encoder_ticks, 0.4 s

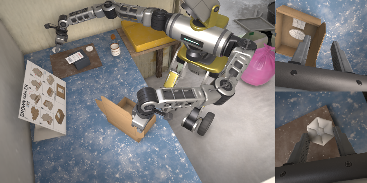R joints 99 81 -119 38 108 -50 -2, 379 -796 81, 36 -33 -87, -68 -73 0, 47. L joints 95 6 -73 47 -93 101 -41, 570 42 213, 0 -13 -99, 99 13 -1, 40. Torso joints 255. Base. Camera 887 305 975, -46 -40 -79, -60 80 -5
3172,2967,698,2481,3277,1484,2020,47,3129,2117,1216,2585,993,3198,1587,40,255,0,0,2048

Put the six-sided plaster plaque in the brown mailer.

3310,3014,733,2749,2955,1359,2391,39,3129,2118,1216,2586,993,3198,1587,40,255,0,0,2048
